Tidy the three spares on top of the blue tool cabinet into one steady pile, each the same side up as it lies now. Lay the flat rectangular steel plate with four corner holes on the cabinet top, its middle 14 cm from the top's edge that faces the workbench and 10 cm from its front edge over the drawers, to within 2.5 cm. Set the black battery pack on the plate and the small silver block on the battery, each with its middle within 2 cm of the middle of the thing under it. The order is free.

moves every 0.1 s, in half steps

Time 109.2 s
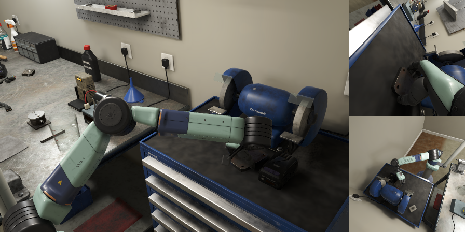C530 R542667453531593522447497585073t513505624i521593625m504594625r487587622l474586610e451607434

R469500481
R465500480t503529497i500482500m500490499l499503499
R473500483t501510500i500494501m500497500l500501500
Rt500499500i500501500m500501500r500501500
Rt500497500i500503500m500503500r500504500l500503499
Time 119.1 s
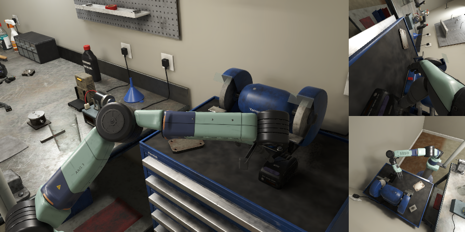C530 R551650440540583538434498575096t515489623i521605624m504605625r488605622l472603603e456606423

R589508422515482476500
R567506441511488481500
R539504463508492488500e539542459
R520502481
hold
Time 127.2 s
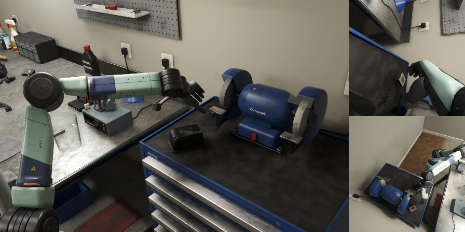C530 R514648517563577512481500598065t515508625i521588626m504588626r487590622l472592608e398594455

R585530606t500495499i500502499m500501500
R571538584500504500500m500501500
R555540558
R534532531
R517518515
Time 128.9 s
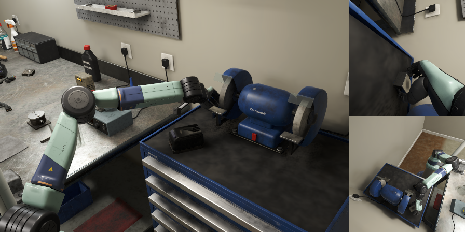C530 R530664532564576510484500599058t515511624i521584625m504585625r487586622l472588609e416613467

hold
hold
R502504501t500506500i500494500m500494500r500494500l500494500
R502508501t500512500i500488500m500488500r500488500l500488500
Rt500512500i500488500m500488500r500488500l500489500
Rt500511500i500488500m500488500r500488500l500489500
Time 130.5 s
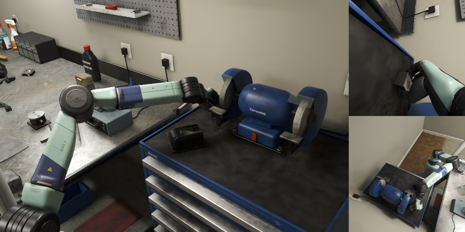C530 R528663530563577510484500599039t516519624i521573626m504573626r487568622l473569610e414612466

R443442443
R431440426500496500500
R420442415500496500500
R412444404500496500500
R411448397500494500500
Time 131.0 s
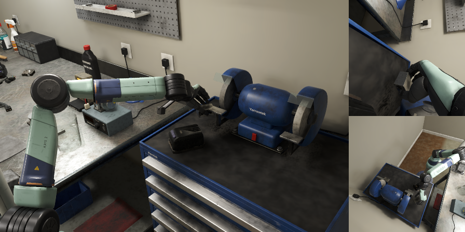C530 R514652515564576513481500598039t516519624i521573626m504573625r487568622l473569610e401597457

R413452389499492502500
R417458384499488502500
R424468379499488502500
R435482379
R448494392
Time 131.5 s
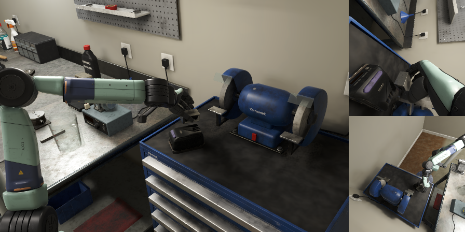C530 R499645493563576517474500597039t516519624i521573626m504573625r487568622l473569610e388582438

R463502414
R478504443
Rt499519496
hold
hold
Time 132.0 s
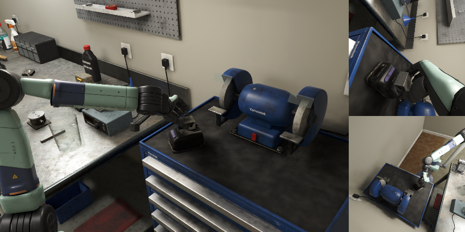C530 R496646483562576517474500597039t516519624i521573626m504573625r487568622l473569610e385577427

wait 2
R500508500
R498518499
R498526499
R498526499t499515497i500492498m500495499r501498500
R498520499t499505500i500497500m500498500r500499500
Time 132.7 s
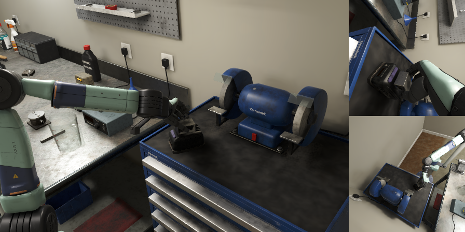C530 R495649483562577517474500597039t516519624i521573626m504573625r487568622l473569610e385578428

Rt500499500i500501500m500501500r500501500l500501500
Rt500497500i500503500m500503500r500503500l500504500
R500504500t501495500i500505500m500505500r500506500l500506500
Rt500490499i500512499m500510499r500518500l500516500
Rt500493500i500509500r500518499
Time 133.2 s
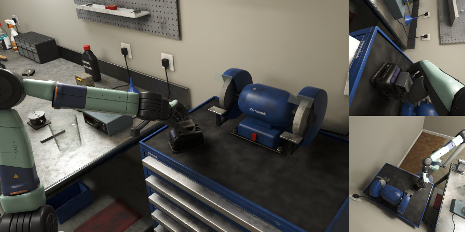C530 R495650483562577517474500597052t516512625i521580626m504579626r487577622l473578610e385578429

Rt500497500i500504500m500505500r500509499
Rm500501500r500501500
Rt500501500r500497500
hold
hold
R494476499t500493500i500507500m500507500r500507500l500505499
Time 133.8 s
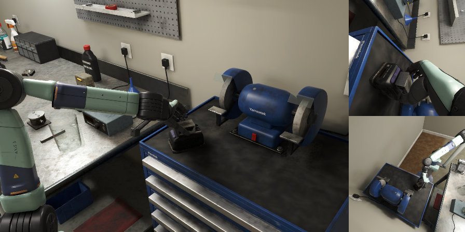C530 R495650483562577517474500597060t515509624i521584626m504584625r487584621l473587610e386578429

R486452496t500494500i500506500m500506500r500507500l500504499
R475420488500498500500t500484500i500516500m500517500r500516500l500513495
R469408481t500485499i500515499m500515500r501512500l500512495
R473424483r500510500l499510495e464490463
Rr500505500e465508514
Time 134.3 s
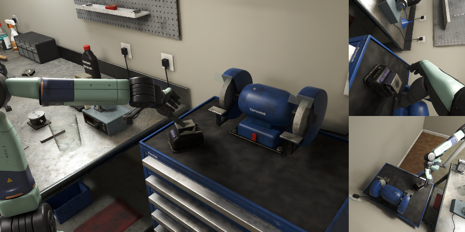C530 R491636481562576517473500596096t515491624i521603625m504603625r487603622l472600604e381575419

R494482495e467526562
Re470536588
Re475544596
Re480550601
Re484556601
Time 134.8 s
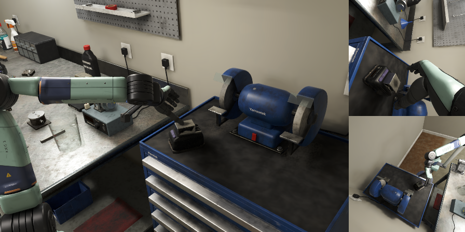C530 R490635480562577517473500596096t515490624i521602625m504604625r487604622l472600605e375581434

Re490562599
R492490490t500499500m500501500r500501500e486552577
R474468466e470534541
R455446444e458522516
R443434432e453522516
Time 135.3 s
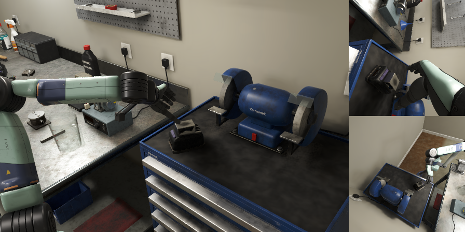C530 R486630475562576517473500596096t515489623i521602625m504605625r487605622l472600605e371590447

R446440435e462530524
R457456449e478530529
R473472468e488524525
hold
hold
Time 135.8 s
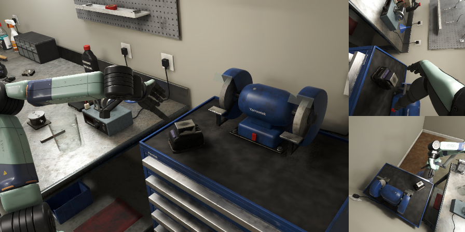C530 R480623467562576517473500596096t515489623i521602625m504605625r487605622l472600605e366594451

hold
hold
hold
hold
hold
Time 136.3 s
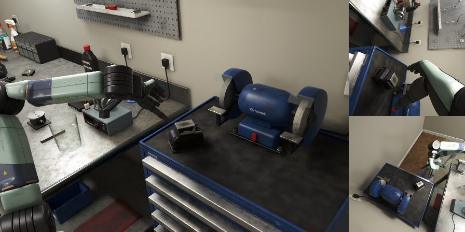C530 R480623467562577517473500596096t515489623i521602625m504605625r487605622l472600605e366595451

hold
hold
hold
hold
hold
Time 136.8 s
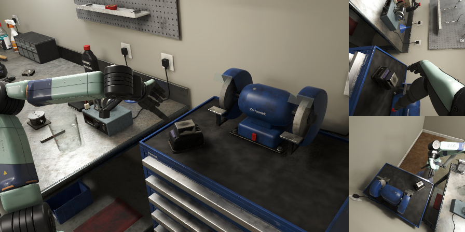C530 R480623467562577517473500596096t515489623i521602625m504605625r487605622l472600605e366595451

done
